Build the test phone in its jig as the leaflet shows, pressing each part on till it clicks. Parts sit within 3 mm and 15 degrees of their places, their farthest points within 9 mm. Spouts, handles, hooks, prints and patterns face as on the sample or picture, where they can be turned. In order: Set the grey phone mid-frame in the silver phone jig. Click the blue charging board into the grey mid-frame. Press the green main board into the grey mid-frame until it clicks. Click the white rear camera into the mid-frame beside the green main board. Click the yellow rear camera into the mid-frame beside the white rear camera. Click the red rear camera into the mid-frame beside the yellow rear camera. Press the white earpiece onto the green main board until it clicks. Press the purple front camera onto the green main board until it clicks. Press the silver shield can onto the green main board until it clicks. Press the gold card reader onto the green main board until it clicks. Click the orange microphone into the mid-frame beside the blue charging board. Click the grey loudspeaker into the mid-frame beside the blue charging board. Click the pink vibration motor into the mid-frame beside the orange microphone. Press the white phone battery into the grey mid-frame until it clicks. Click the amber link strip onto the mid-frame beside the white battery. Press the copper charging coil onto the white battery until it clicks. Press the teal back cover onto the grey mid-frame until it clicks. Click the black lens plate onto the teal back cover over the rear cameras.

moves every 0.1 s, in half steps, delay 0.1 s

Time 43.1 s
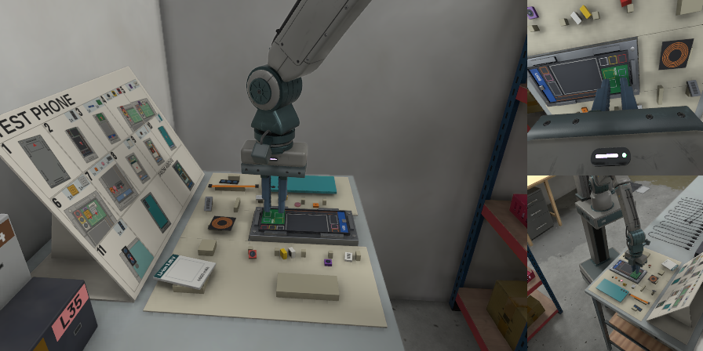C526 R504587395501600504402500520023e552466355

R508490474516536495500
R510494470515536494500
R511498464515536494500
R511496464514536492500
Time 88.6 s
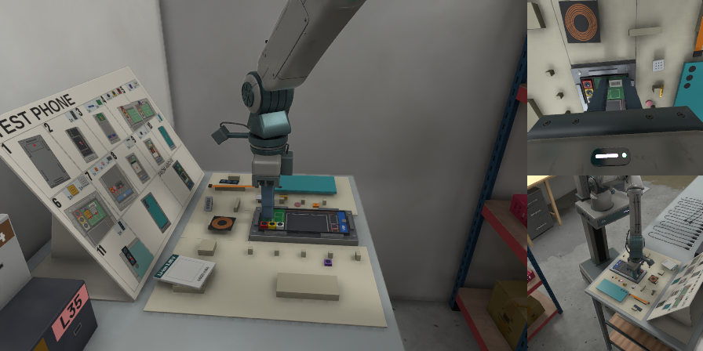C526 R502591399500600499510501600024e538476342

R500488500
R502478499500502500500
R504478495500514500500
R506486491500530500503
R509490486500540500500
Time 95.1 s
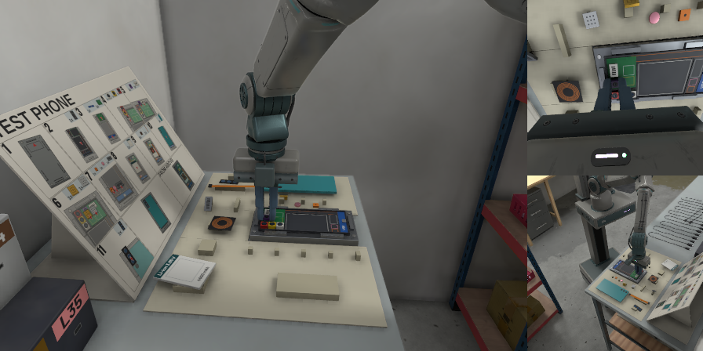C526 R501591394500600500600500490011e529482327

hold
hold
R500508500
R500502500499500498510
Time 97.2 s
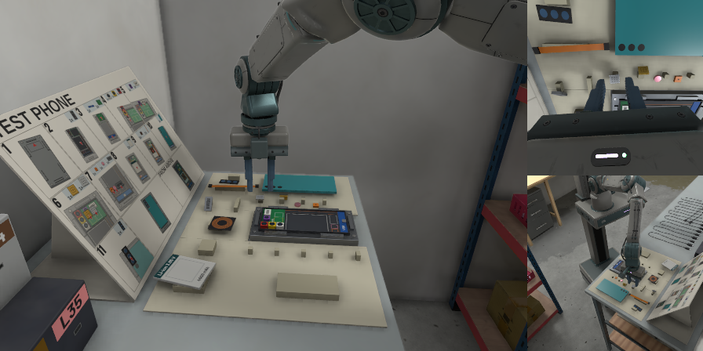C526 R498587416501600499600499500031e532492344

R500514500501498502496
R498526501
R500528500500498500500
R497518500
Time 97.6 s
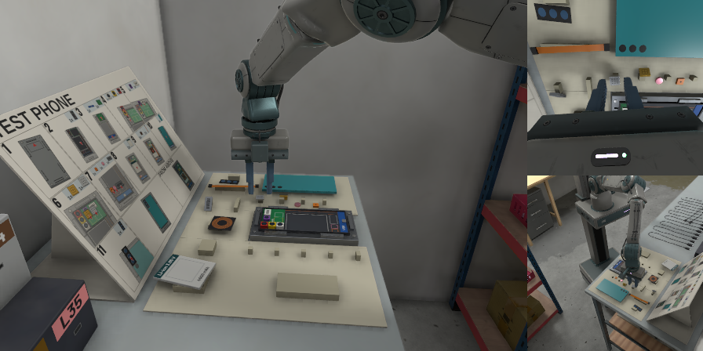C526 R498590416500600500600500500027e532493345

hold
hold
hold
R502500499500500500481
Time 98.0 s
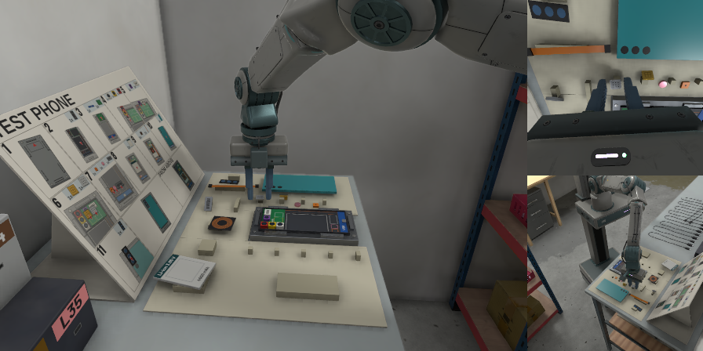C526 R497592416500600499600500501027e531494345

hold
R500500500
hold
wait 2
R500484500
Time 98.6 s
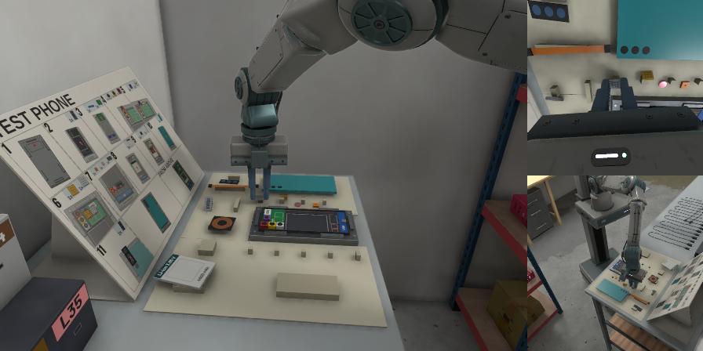C526 R497592416500600499600500501016e531494345

R503468498
R511464482500504500500
R521474459500508500500
R532486433500512500500
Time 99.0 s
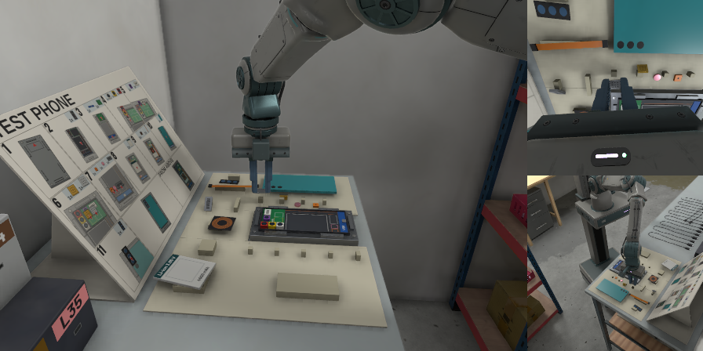C526 R499587414500600499600500499016e532490343

R540494420500512500500e496446432
R538504428499512498500
R528512448499508498500
R513510475
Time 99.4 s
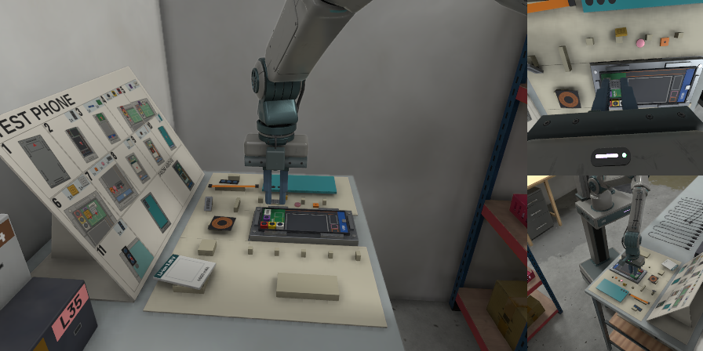C526 R506586400500600500600500491016e531480331

R506506491500502500500
hold
hold
hold
R500506503
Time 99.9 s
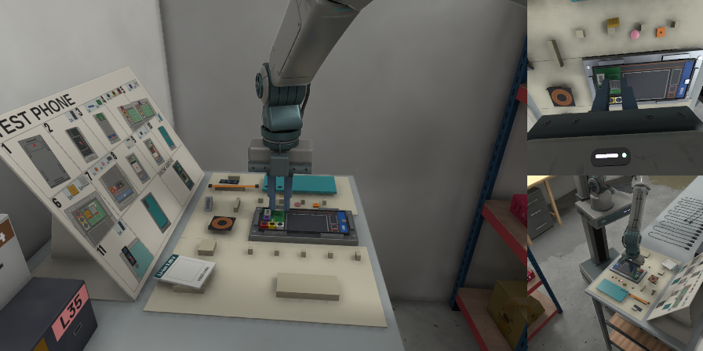C526 R507588397500600500599500490016e531479329

R500512503
R500516503
R498512501
R500508500
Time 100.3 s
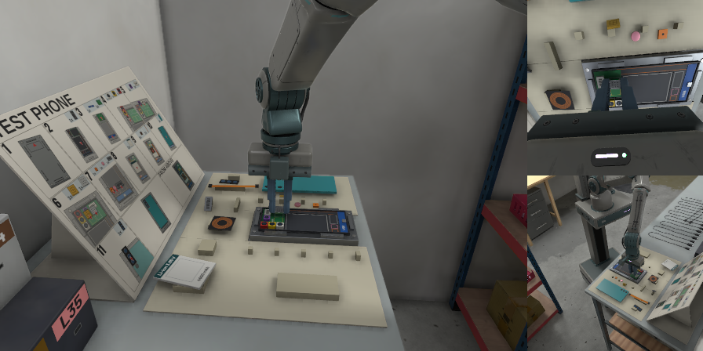C526 R507590398500600499599500490016e531480330

R500502500500500500510
R500500500500500500505
hold
hold
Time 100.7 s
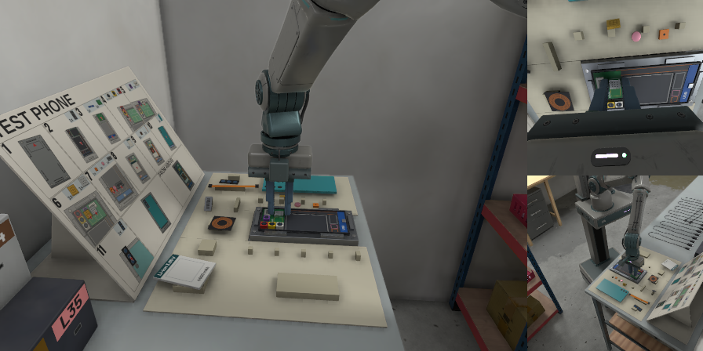C526 R507590398500600499599500490021e531481330

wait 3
R500496500
R500494500
hold
R500498497
R500500497500500500479
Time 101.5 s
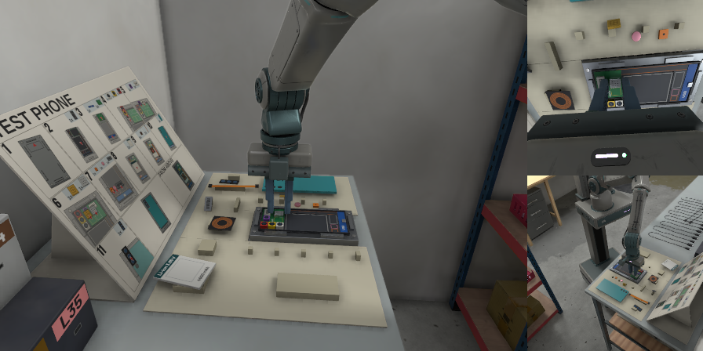C526 R507590398500600500599500490021e531480330

hold
hold
hold
hold
R500508500
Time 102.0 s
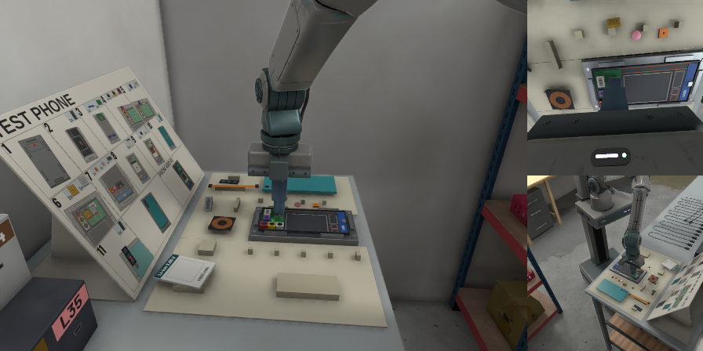C526 R507590398500600500599500490000e531480330

R500514500
R500520500
R500520500
R500520500
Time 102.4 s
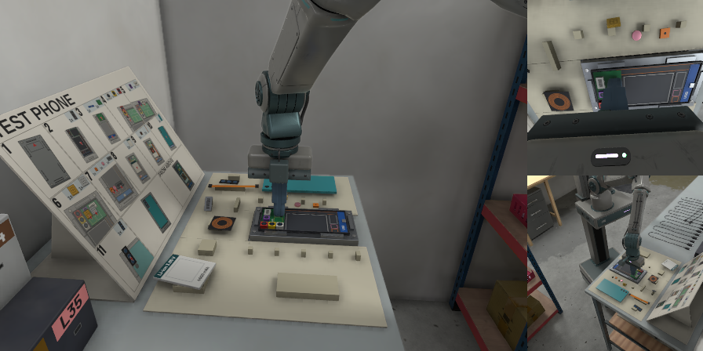C526 R507591398500600500599500490000e531481330

hold
hold
R500500500
R500482503497500500500
R502472519487500500500
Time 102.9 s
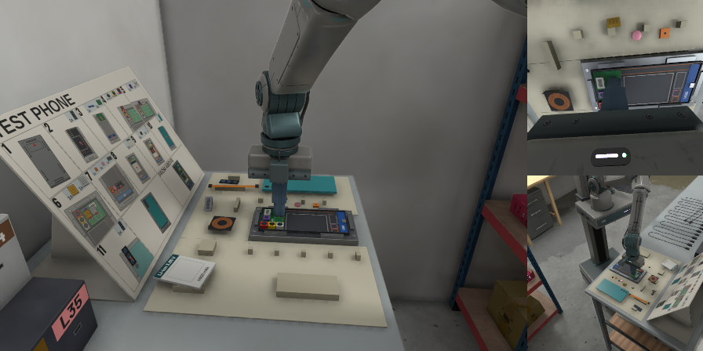C526 R507591398500600499600500490000e531481330

R507470535476498501531
R512482559466496501500
R512490572464496502500e530556613
R512496579466496501500
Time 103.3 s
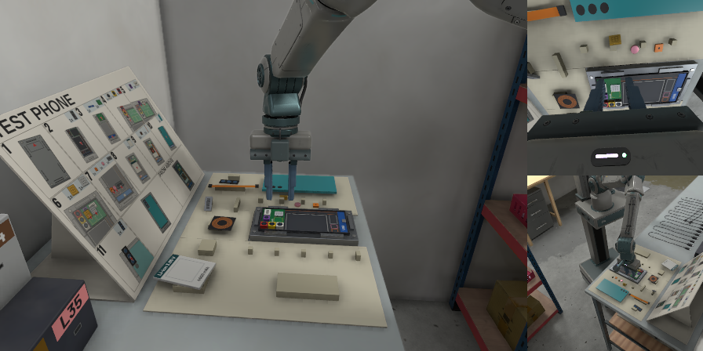C526 R508586406500598482600499492031e534482342

R512504576466496501500
R510508563468496501500
R508510544473496501500
R503506520483498501500
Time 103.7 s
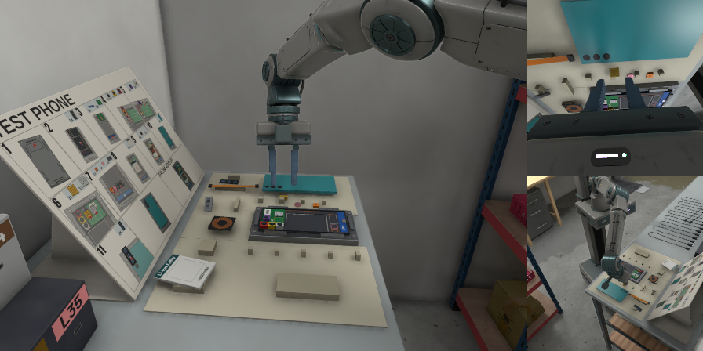C526 R510586420500592460600497495031e543499365

hold
hold
hold
hold
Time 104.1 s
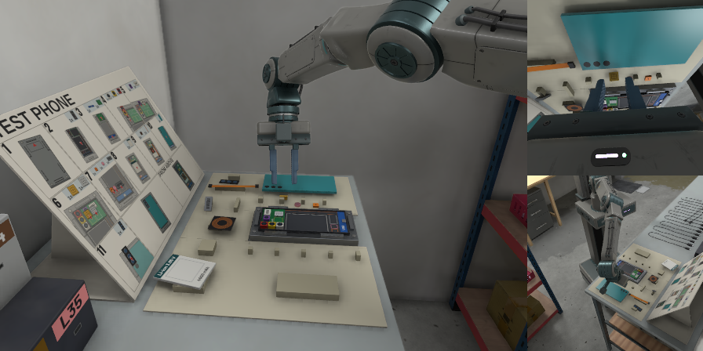C526 R510587421500590456600497495031e548508372

R499504498501500502495
R500508493502500503500
R498520487502500506500
R497530482502500506500
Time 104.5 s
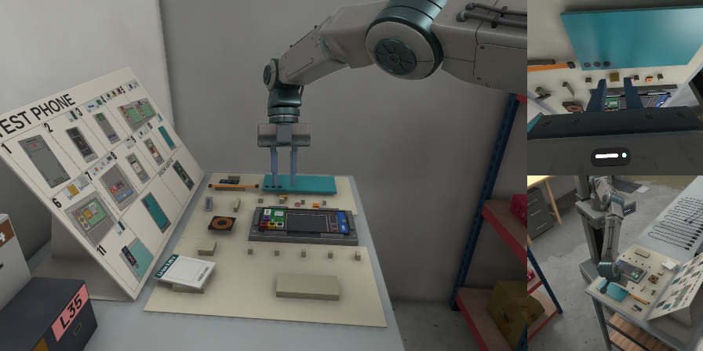C526 R510588421499590456600499495026e547506372

R499528486
R500516493
hold
R499502498
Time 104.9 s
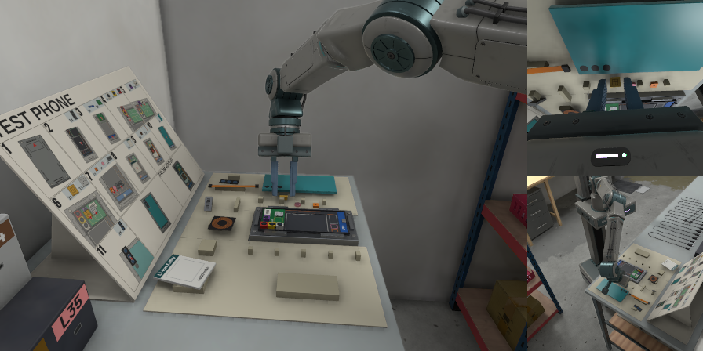C526 R510593418497590457600501495026e545505369

hold
R500500500500500500482
hold
hold
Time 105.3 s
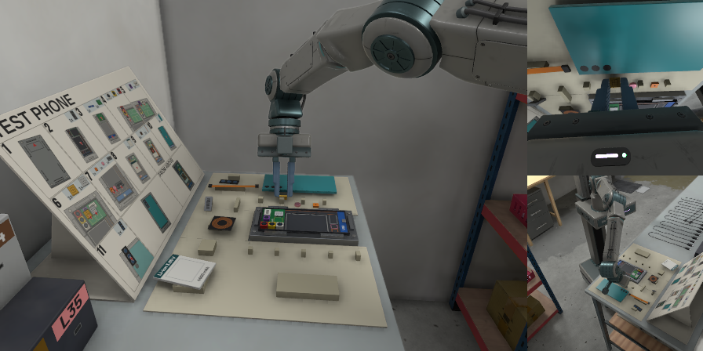C526 R510593418497590457600501495016e545505369

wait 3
R500482500
R500468497503502500500
R498468494514502499500
R498480487526502498500
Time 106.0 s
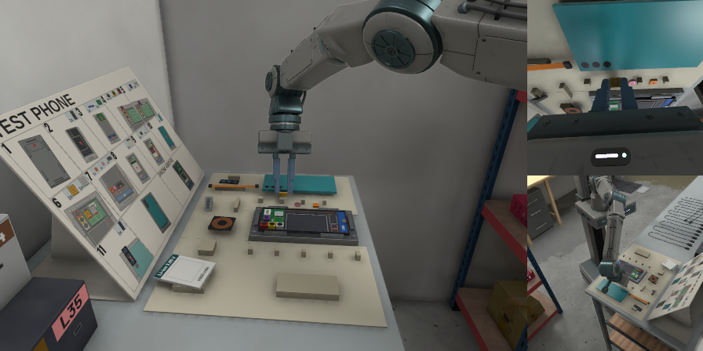C526 R510590418497590457600501495016e545503369

R495484481535502496500e457428414
R496484475538502497500
R494488469538502497500
R494494462538502497500
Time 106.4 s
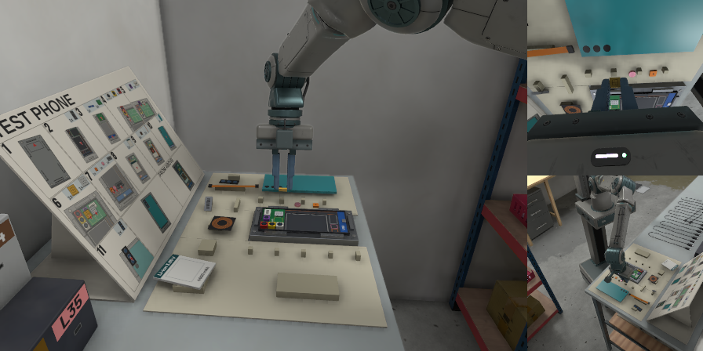C526 R509586415498597477600501494016e538489354

R493494458538502497500
R493494455538502497500
R493494455538502497500
R492498456538502497500
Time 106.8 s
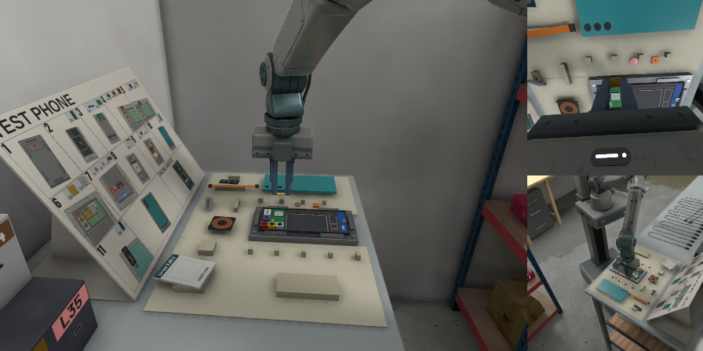C526 R508585407499600503600501492016e533479334

R492500456536502495500
R494504459536502495500
R493506465536502495500e478528391
R494506469538502497500
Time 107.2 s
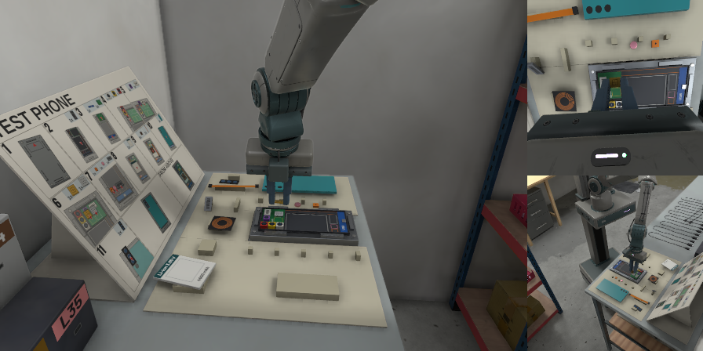C526 R507585398502596528600500491016e529477314

R495506476535502496500
R497504482530502497500
R498502491
R500500497507500500500
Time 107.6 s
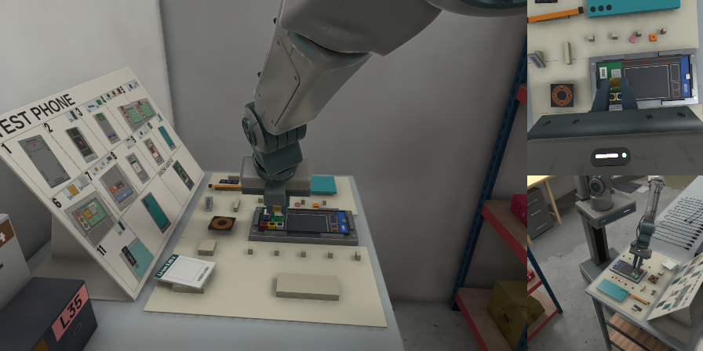C526 R506586393505587550600500490016e526486294

R501500502
hold
hold
R504502502500500497500
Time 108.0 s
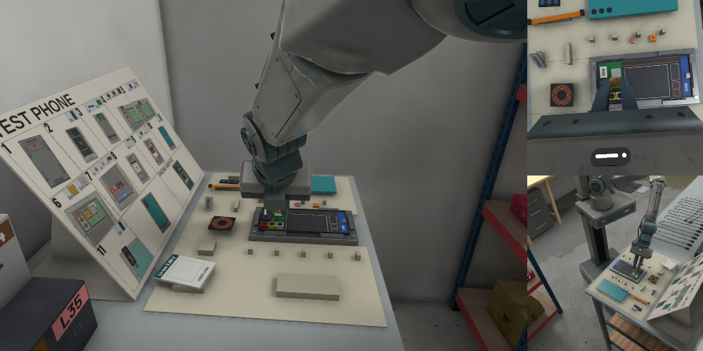C526 R506586393505585553600500490016e526487292

R506502505501498494500
hold
hold
hold
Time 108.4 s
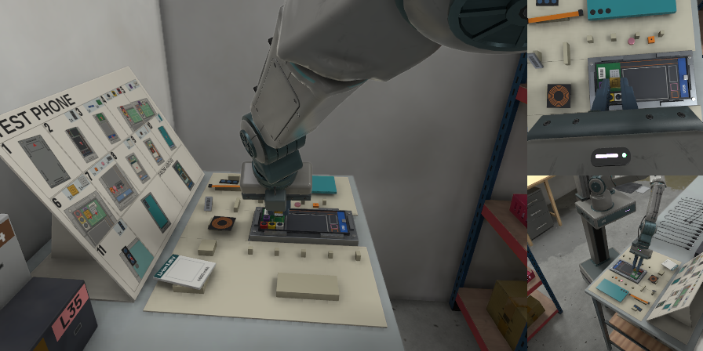C526 R507586393507585553600498491016e525488292

R500506500502500499500
R500514500
R500516500
R500514500
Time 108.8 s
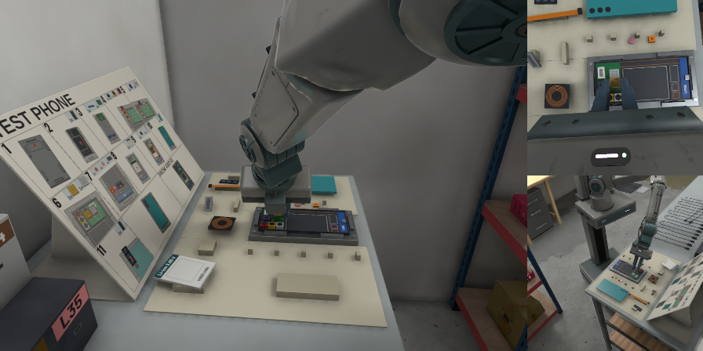C526 R507588393507584554600497491016e525490291

hold
R500504500499500498510
R500500500499500498505
R500500500500500500500
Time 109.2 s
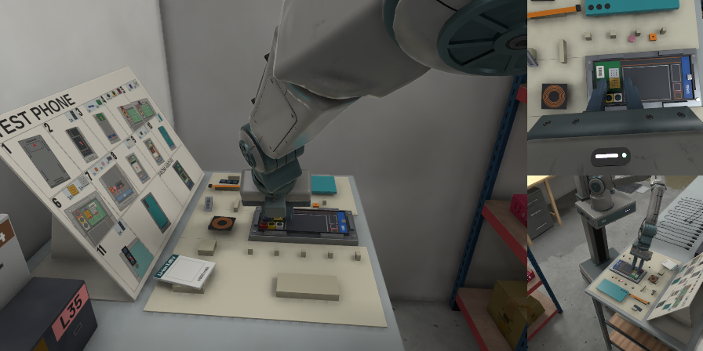C526 R507589393508584553600497491026e524491292

hold
hold
hold
hold
